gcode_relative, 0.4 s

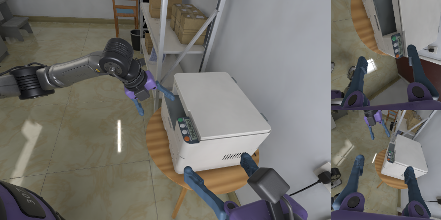R 397 -314 466, 61 67 -43, 75 -66 4, 100. L 560 -62 358, 43 -29 -85, 61 -60 51, 100. Camera 211 -289 745, 63 34 -70, 55 -83 10

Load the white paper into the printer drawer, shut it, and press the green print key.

M2
